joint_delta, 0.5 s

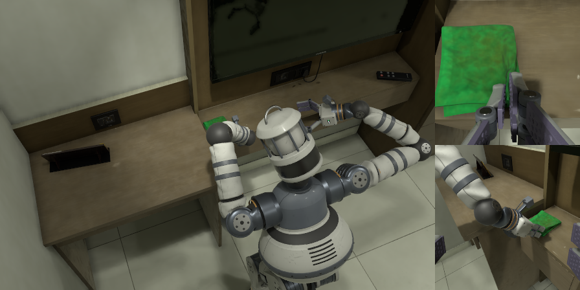R joints 154 93 81 138 127 43 -7, 344 -153 221, 46 82 -36, 84 -53 -13, 120. L joints 149 -4 36 103 59 42 125, 551 28 -28, 70 -1 -71, -1 -100 1, 4. Torso joints 365. Camera -495 500 1462, 55 -21 -81, -37 -93 -1

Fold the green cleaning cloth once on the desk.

R498499498501498498500500 L602532532503634498332496 T501
